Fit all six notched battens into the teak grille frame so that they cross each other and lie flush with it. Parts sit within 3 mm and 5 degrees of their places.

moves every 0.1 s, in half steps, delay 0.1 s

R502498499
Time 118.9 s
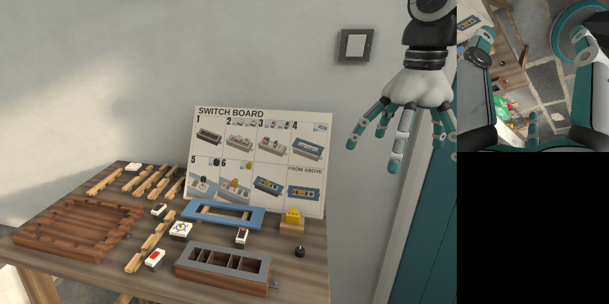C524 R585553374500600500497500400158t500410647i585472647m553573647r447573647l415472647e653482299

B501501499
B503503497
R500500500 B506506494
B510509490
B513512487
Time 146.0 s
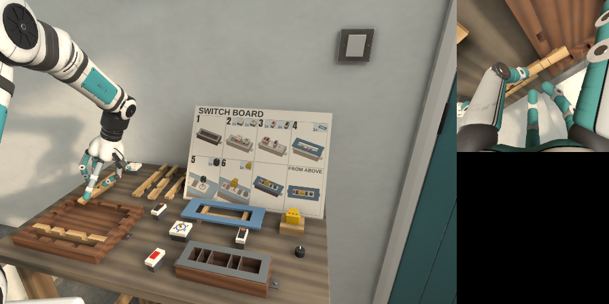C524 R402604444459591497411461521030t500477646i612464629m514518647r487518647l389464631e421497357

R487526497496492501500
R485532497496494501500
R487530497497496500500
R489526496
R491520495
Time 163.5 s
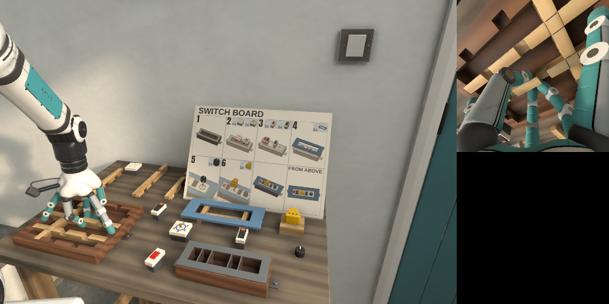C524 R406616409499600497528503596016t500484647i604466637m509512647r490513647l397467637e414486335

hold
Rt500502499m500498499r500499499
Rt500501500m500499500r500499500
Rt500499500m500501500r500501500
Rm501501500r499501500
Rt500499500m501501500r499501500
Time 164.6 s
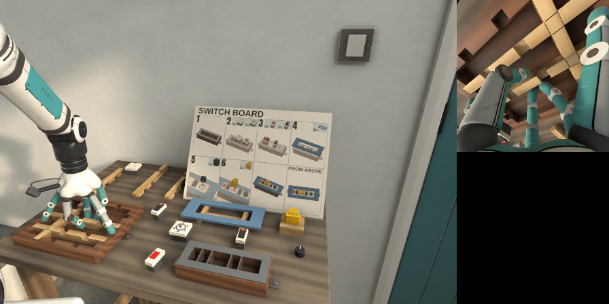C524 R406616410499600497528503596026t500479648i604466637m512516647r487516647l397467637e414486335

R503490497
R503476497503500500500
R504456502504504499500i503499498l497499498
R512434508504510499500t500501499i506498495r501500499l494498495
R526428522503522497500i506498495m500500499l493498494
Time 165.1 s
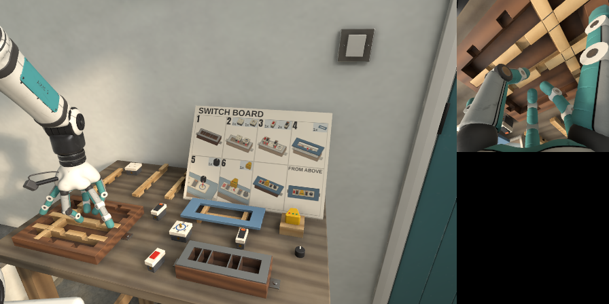C524 R407607411499600499531501595026t500479647i607465634m512517647r487517647l394466635e415484329

R544438541500540497500i504499496r501500500l494498495
R560458560500556497500
R570482572501568494500i504499496l498499498
R575498575500572490500i502499498l499499499
R576504577500572484500i505499496
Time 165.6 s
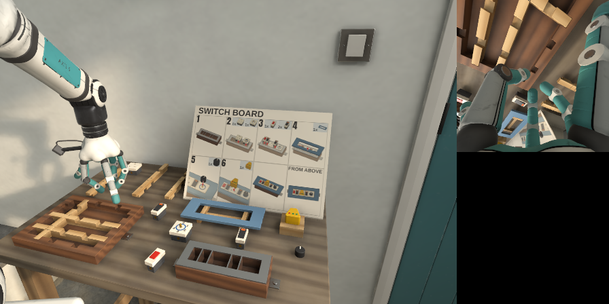C524 R423598427504600498576498565025t500479647i609465633m512517646r488517647l388464630e418487338

R575506575502572480500i502499498
R574506574505570478500i504499496
R574508574507570476500i504499496
R577510574509570480500i504499496
R576514567510564484500i502499498
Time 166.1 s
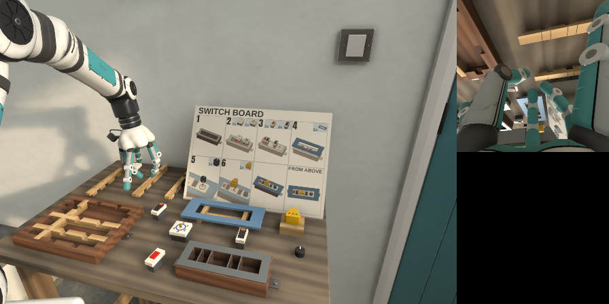C524 R444600448520598493598480503025t500479647i610465632m512517646r488517647l387463629e423498359

R572518552512554490500i502499498
R554524534511538494500
R533532512506518498500i504499496
R514528501503506497500
R504512499
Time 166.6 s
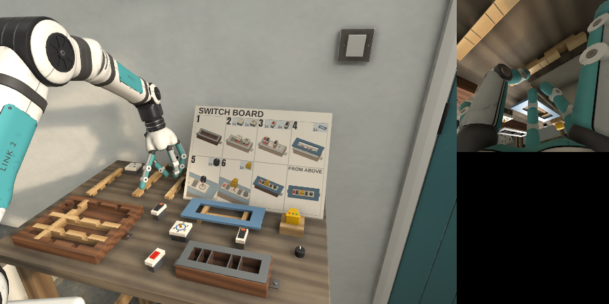C524 R457607456523597493593476472025t500479647i610465632m512517646r488517647l387463629e427507367

Ri502499498
R500498497
hold
Ri504499496
R502500499t500498500m501501500r499501500
R505514496m501502500r499502500
R507526496t500498500
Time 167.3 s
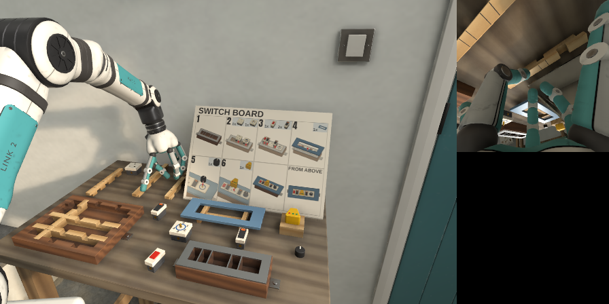C524 R457608456523597493593476472026t500478647i610464632m512517646r487517647l387463629e427507368

R509532495
R509532495
R507528496
R506522498
R503512497
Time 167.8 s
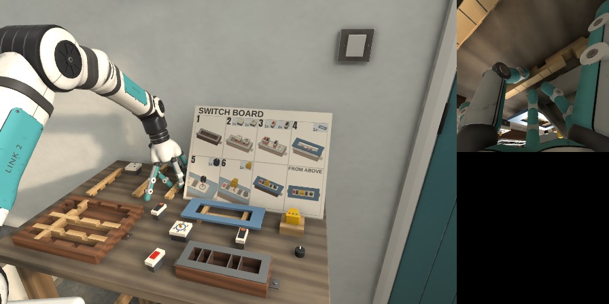C524 R459617455523597493593476472030t500477647i610464632m513518646r487518647l387463629e429510370

hold
hold
Rt500502500i503499497m500499500r501498500
Rt500505500m498496500r503495500
hold
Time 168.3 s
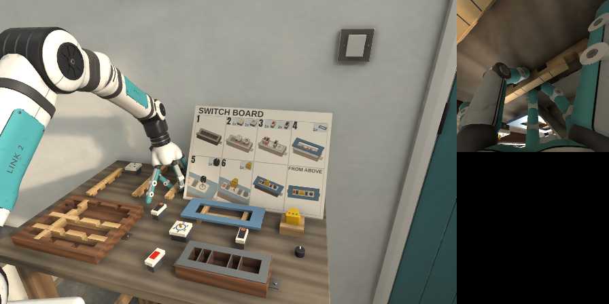C524 R459618455523597493593476472026t500479647i610464632m513517646r488517647l387463629e429510370

Rt500505500m497496500r504495500
Rt500505500m497496500r504495500
Rt500505500m497496500r504495499
Rt500499500m497496500r500499499
Rt500506497i502499498m498497498r503494497l501501501
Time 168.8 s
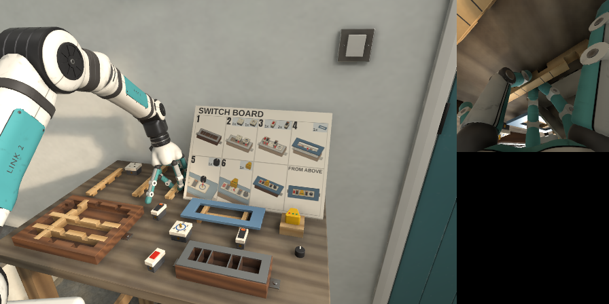C524 R459618455523597493593476472016t500483648i611464631m509513647r491513648l387463629e429510370

Rt500512493i499500501m496493495r505491494l506502505
Rt500516491i495501504m494491493r508488493
R499496498i493502506m495491494r506489493l506502505
R496480498i493502505l506502505
R489462499t500515491i494502505l506502505
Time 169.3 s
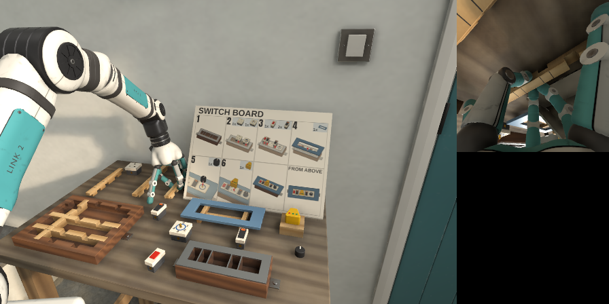C524 R459616455523597493593476472012t500485647i604466637m508512645r493511646l395466635e428509370

R470444491500498500500i495502504m496491495r504489494l506502504
R449434479500498503500i494502504l506502504
R430440459501500504500i498501502m497491495l506502504
R418458438502500509500l507502504
R415474425504500515500i499500500r503488494l507502504
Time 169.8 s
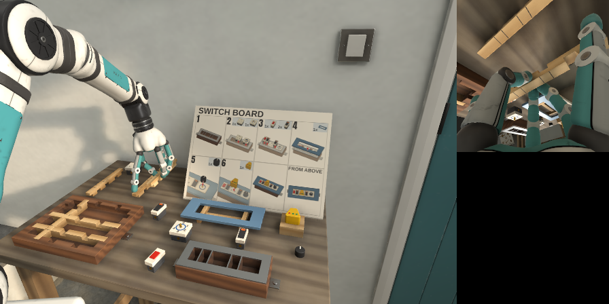C524 R443602447520598495594479473012t500485646i599468641m508511645r493511646l404469642e422498358

R417484418504500520500
R417490415505500522500l504502502
R419492414505502519500i496501502
R419494414503502516500
R417496415502500512500i495502502m498490495r503488494l502500501
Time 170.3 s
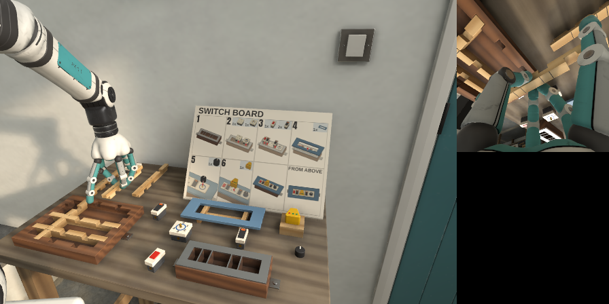C524 R420599425504600500596496472012t500485646i594469643m508511645r493511646l410471645e417486337

R417500415502500509500
R419506417i496502502r502488494l501500500
R434520430498502504500
R452536448
R474542472
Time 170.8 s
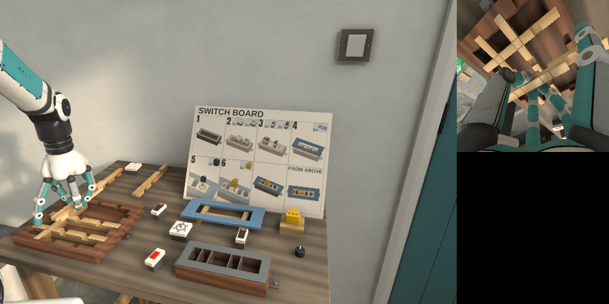C524 R400604405500600500596500472012t500485647i589471645m508511645r493511646l411471645e414482323

R490538488
R499522496
hold
hold
Rm499490495r501487494
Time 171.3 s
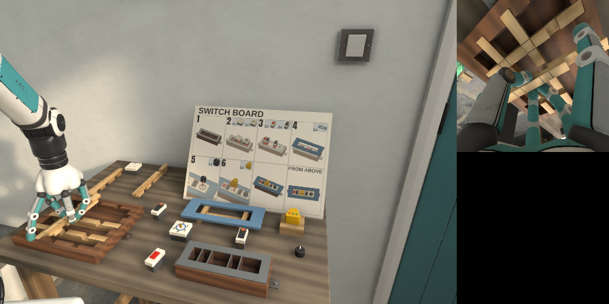C524 R399609404500600500596500471012t500485647i589471645m508511645r493511646l411471645e413483326

hold
R503502500500498497500t500513493m501492497r499490496
R503508500501498494500t500510494m503494498r498492497
R502510499498498494500t500509495m504495499r498494498
R503508497t500508496m503497500r498495499l499500500
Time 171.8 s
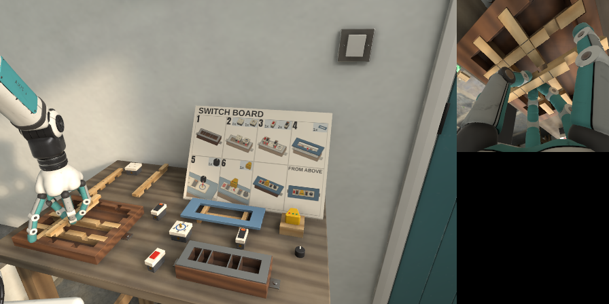C524 R399611404503600499596497473013t500484647i589471645m509511646r492511646l411471645e413484328

R502506499t500507497i502499499l497499499
R500504500i505498498m501498499r499496499l496499498
R500504500t500506497i506498497l495498497
R500504497i506498496m500498499r500496499l494498497
R502504496i506498496r500497499l494498497
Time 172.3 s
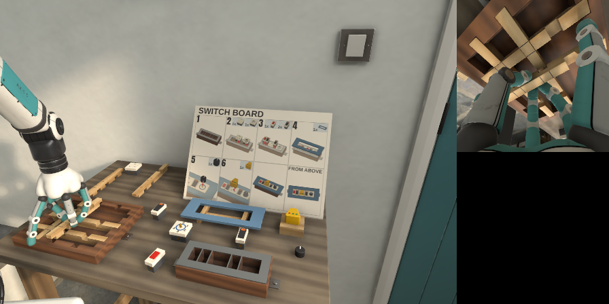C524 R399613404503600499596496473015t500484647i594469643m510513646r491512647l405469642e412484329

R505504496t500505497i506498497l495498497
R505504496i505498497l496499497
R502502499
R500502500t500505498i502499498l497499498
R503502500
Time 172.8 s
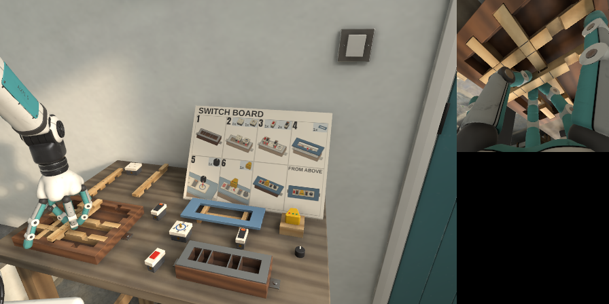C524 R399614404503600499596496473015t500484647i601467638m510513646r492512647l399467638e412484330

R504504502
R501504502l499500499
R500502500
R502504499
R503504497
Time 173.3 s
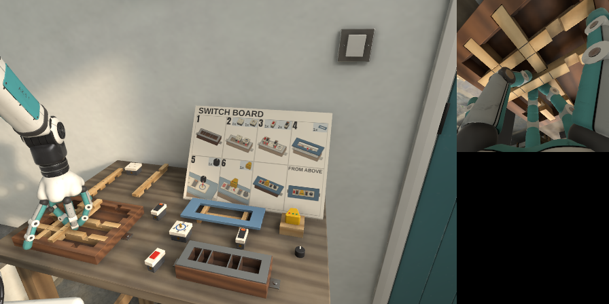C524 R399615404503600499596496473015t500484647i603466637m509513646r491512647l398467637e412484331

R502504499
R502504499
hold
hold
R503504497
R502506496
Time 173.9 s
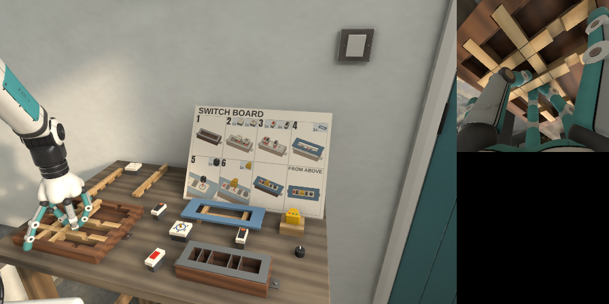C524 R399616404503600499596497473014t500484647i603466637m509512646r492512647l397467637e412484331

R505508496
hold
Ri499501501m502499501l499500500
R502506499
R499506498
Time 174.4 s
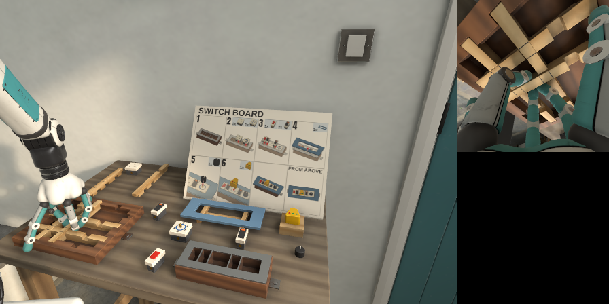C524 R399616404503600500596497473013t500483647i604466636m508512646r493512647l396466637e412484331

R497506500
R500506500
R504506499
hold
R504506499
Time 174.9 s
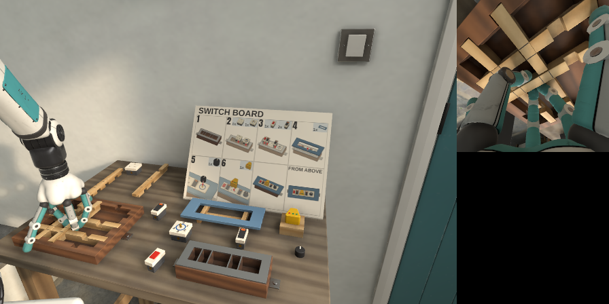C524 R399616404503600500596497473013t500484647i605466636m507512646r493512647l396467637e412484331

hold
R502506499
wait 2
Rt500502499i499500501m502499500r499498500
Rt500501500i499500500m500501500r499500500
Rt500499500i499500500
Ri499500500m501501500r499501500
Rt500499499i499500501m502501500r499502500
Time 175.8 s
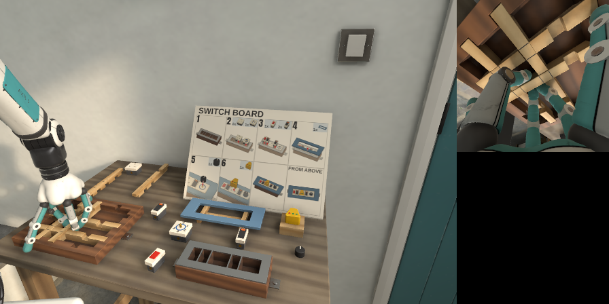C524 R399616404503600500596497473014t500482648i605466635m507512646r493512647l396467637e412485331

Rt500499499m502502500r498502500
Rt500495500m505505501r496505501
Rt500496500i498501502m506506501r495506501
Rt500498500m507507502r494506501
Rr494506502
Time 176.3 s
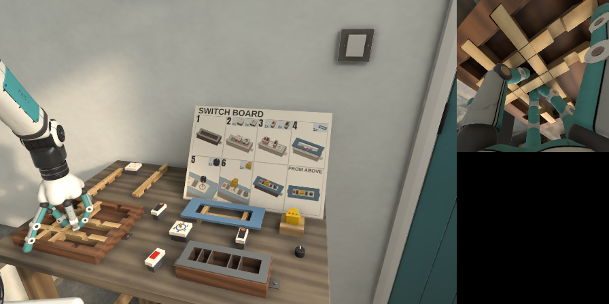C524 R399616404503600500596497473020t500478647i606466635m507514644r493514645l396467637e412485331

R504496499i497501502m507506504r493506503
R504484499500500503500m508506504r493506503
R504468499498498504500i497500502m508505504r493505503
R506452501499494506500i500499500r495502502
R509438511501482504500i503499498m501500501r499499500l498499498
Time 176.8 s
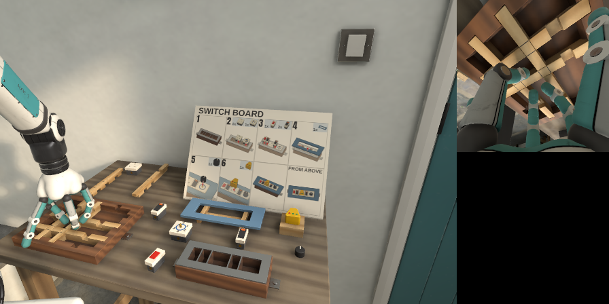C524 R399610405501600500597499475032t500478647i604466637m515520648r485520648l396467637e413483327

R515428524500464503500t500501500i506498495m497497499r502497499l495498496
R522438536498448501500i507498495m497496499r503497499l493498494
R528460544500438500500i506498495l494498495
R529480548500432500500l496498496
R529490548500428500500l497499498
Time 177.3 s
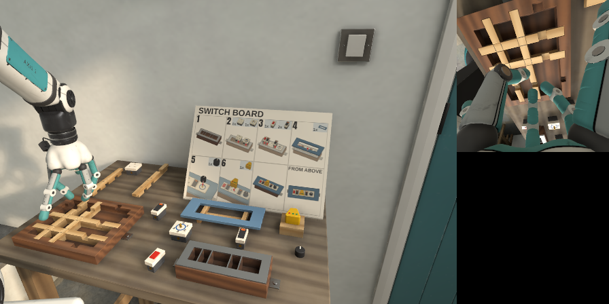C524 R405597415500600500597500524026t500479647i612464630m512517647r488517647l389464631e415483327

R528494547500428500500i501500499
R528498547502430499500l499500499
R528500547502430499500
R529500548500428500500
R529500548501428502500
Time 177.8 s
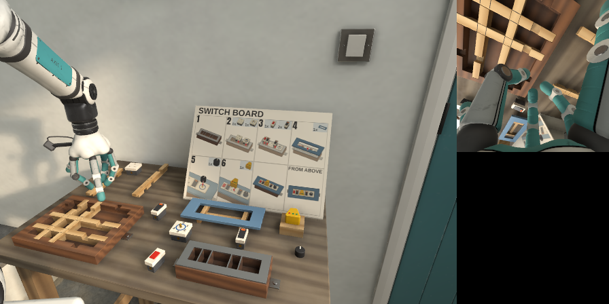C524 R412596428500600499560500580026t500479647i612464629m512517647r488517647l388464629e416487338

R530502546501428502500
R530502546502428499500
R528502547502430499500
R528502547502430499500
R529502548500428500500
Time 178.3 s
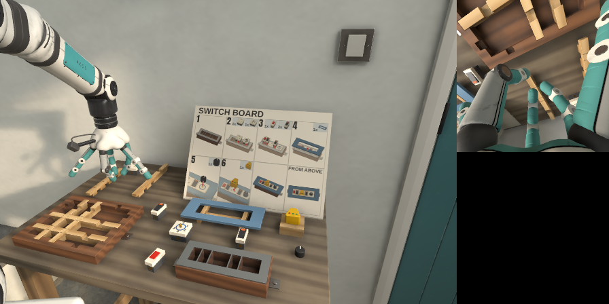C524 R420597442500600500497500600026t500479647i612464629m512517647r488517647l387464629e418492349

R529502548500428500500
R529502548501430502500
R529502548503430500500
R531504550502428499500
R530506555502428499500
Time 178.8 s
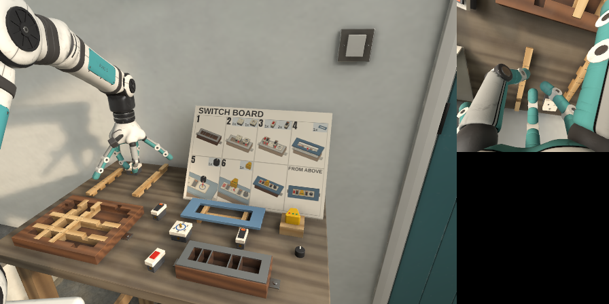C524 R428598456500600500434500575026t500479647i612464629m512517647r488517647l387464629e421500360

R530510561500430500500
R530514561501436502500
R528522560503446500500
R521526545502462499500
R509532524502480499500
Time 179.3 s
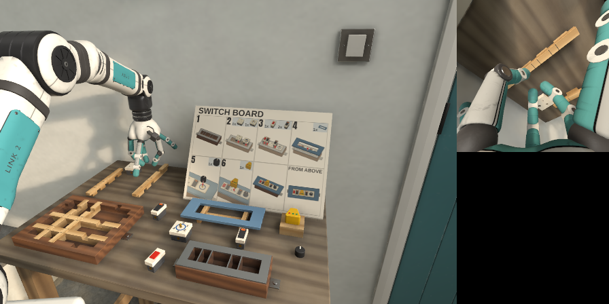C524 R435604472500600499405500531026t500479647i612464629m512517647r488517647l387464629e425514374

R504526507
hold
hold
R500498497
hold
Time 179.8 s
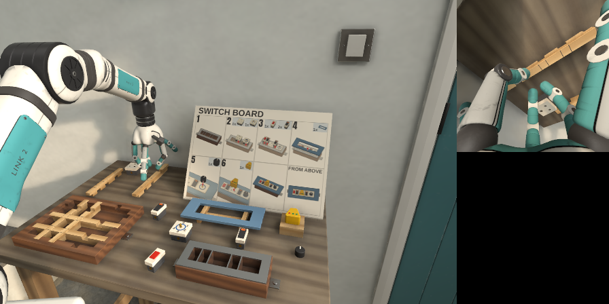C524 R436607473500600500404500528026t500479647i612464629m512517647r488517647l387464629e425515375

R499506498t500498500m501502500r499502500
R500520500
R500532500
R500534500
R500530497
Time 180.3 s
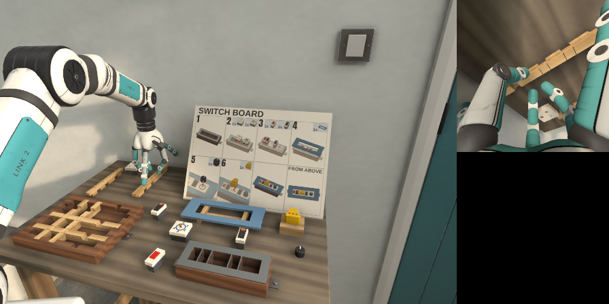C524 R436613473500600500404500528030t500477647i612464629m513518647r487519647l387464629e425517377

R500526497
R500518497
R500508497
hold
hold
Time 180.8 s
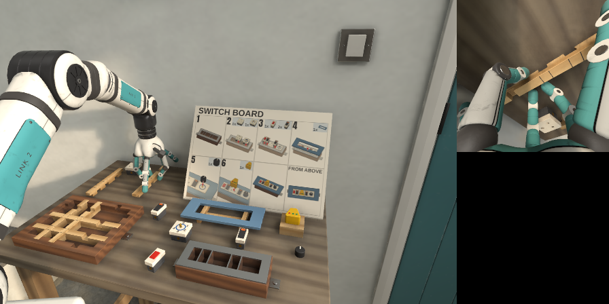C524 R436618473500600500404500528030t500477647i612464629m513519647r487519647l387464629e425519378

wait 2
Rt500505500m497496500r502496500
Rt500506500m497495500r503495500
Rt500506499m496495499r503495499
Rt500506499m496495499r504495499
Rt500506500m497495500r504495500
Rt500499500m500499500r502498500
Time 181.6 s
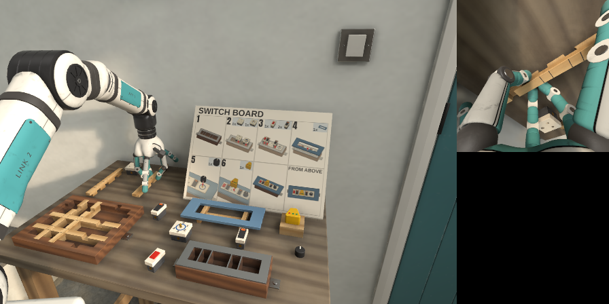C524 R436618473500600500404500528017t500484647i612464629m509513647r490514647l387464629e425519378

Rt500503498i499500501m499497498r501498498l501500501
Rt500507495i494502505m497495496r502495496l504501504
R502488499l506502505
R500470497t500508496i494502505m497495497l506502505
R497450490500506500500i494502505l506502505
